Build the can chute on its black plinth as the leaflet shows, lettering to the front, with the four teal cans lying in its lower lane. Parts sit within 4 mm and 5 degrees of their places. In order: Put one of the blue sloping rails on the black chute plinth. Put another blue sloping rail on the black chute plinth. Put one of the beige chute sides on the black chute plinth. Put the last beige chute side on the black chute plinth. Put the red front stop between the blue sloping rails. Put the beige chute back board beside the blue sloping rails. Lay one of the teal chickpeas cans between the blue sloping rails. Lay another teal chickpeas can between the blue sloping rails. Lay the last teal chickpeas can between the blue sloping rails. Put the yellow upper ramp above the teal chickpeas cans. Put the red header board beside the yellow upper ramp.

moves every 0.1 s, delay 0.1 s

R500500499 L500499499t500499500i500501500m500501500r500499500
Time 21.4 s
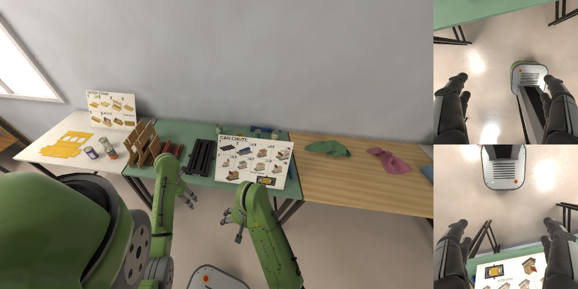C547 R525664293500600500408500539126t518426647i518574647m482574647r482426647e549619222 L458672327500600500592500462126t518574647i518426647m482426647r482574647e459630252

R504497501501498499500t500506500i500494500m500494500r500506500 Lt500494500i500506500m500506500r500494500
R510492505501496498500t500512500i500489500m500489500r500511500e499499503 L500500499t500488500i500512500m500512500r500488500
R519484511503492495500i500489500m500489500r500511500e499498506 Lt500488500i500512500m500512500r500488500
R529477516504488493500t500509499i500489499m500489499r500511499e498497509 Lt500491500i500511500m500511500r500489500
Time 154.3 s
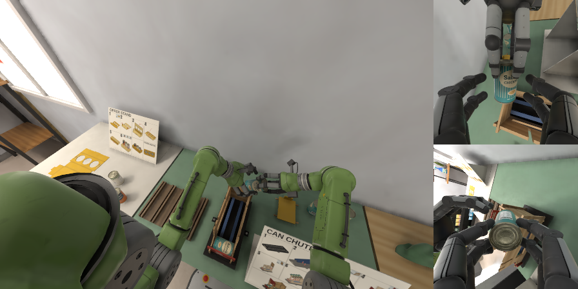C547 R549646327430564530569572508035t519475646i518525646m482526646r482474646e561617240 L539645329569572508485525404067t519541646i518459646m482459646r482541647e462630261

L509509500i500505500m500505500r500495500
Lt500495500i500505500m500505500r500495500
R499499498 L500500499t500495500i500505500m500505500r500495500
Lt500495500i500505500m500505500r500495500
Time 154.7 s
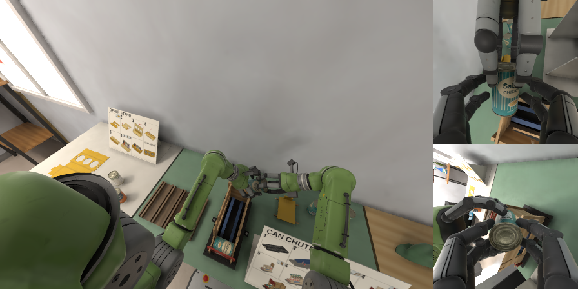C547 R549646327430564530569572508035t519475646i518525646m482526646r482474646e560617239 L542649329569572508485525404056t519536646i518464647m482464647r482536647e462631261

Lt500495500i500505500m500505500r500495500
Lt500501500i500505500m500501500r500499500
Lt500497499i500505499m500505499r500495499
Lt500489497i500515496m500516496r500484496
Lt500481496i500524493m500525493r500474493
Rt500513496i500481494m500480494r500520494 Lt500480495i500526492m500527492r500472492
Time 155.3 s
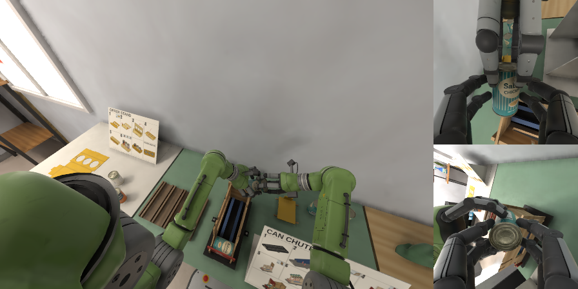C547 R549646327430564530569572508035t519474646i518525646m482526646r482474646e560617239 L542649329569572508485525404047t519532646i518469646m482468646r482531646e462631261

Rt500504499i500493499m500493499r500507499 Li500526492
Rt500499500i500501500m500501500r500499500
Rt500499500i500501500m500501500r500499500
Rt500498500i500501500m500501500r500498500
Rt500498500i500502500m500502500r500498500
Rt500494500i500506500m500506500r500495500
Rt499489500i500512500m500512500r500489500
Rr500491500
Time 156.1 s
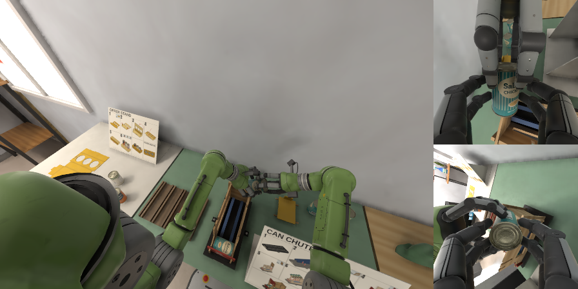C547 R549646327430564530569572508050t519467646i518533647m482533647r482467647e560617239 L542649329569572508485525404047t519532646i518469646m482468646r482531646e462631261

Ri500507500m500506500
Ri500502500
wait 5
R501498498
R506494496
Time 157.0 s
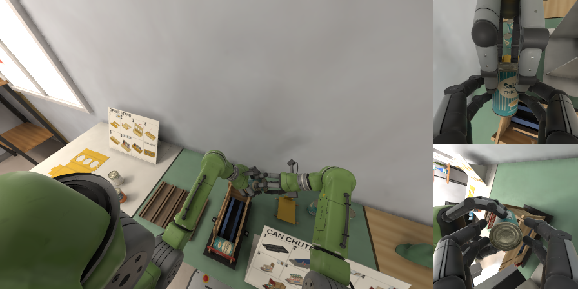C547 R549646327430564530569572508062t518461646i518539647m482539647r482461647e560617239 L542649329569572508485526404047t519532646i518469646m482468646r482531646e462631261

R512488494
R520483492
R528483491499500498500 L499499498
R537493493497500494500e513491510 L496499495500500502500
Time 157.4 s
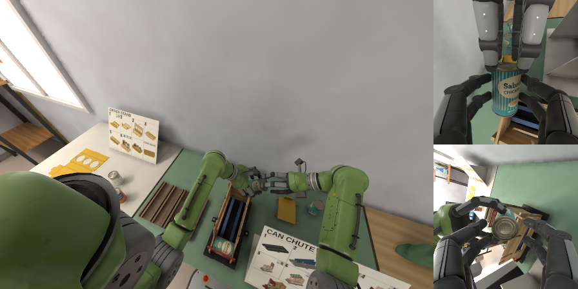C547 R557640324430565530570571508062t518461646i518539647m482539647r482461647e563613240 L542649329569571508485525404047t519532646i518469646m482468646r482531646e462631261

R544506496495501489500e516495514 L491498490501501505500
R548517499493501486500 L485497482502501510500
R549523501493501484500 L479498474502502515500
R549526501492502483500 L475498469503502517500
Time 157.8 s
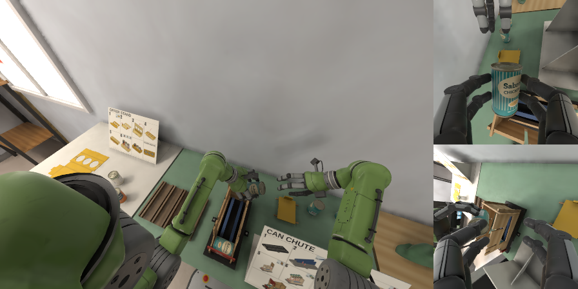C547 R577646323443578524581559501062t518461646i518539647m482539647r482461647e569611246 L536648322560580509480525405047t519532646i518469646m482468646r482531646e460629257

R549526501493502483500 L473499468503502518500
R548525501493502482500 L473500467502502518500e489492487
R548526502493502482500e507505509 L473500468502503518500e488492489
R548527502493502482500 L474501470502503518500e487491490
